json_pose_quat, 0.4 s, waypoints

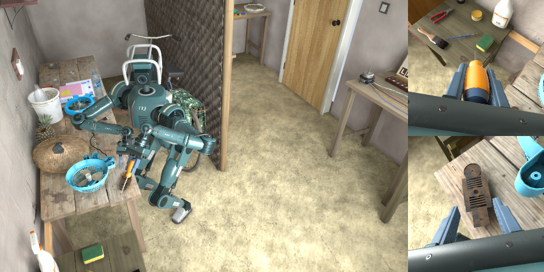R 313 77 72, 54 44 -72, 63 -78 0, 54. L 441 334 308, 71 12 -70, 5 -99 -12, 30. Base. Camera 1021 1305 1349, -59 -52 -62, -65 76 -1
{"right": {"position": [0.313, 0.077, 0.072], "rotation": [0.125, -0.874, -0.308, -0.354], "gripper": 0.054}, "left": {"position": [0.441, 0.334, 0.308], "rotation": [0.068, -0.921, 0.001, -0.383], "gripper": 0.030}, "base": [0.000, 0.000, 0.000]}

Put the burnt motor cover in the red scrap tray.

{"right": {"position": [0.314, 0.078, 0.015]}, "left": {"position": [0.441, 0.334, 0.309], "gripper": 0.000}}
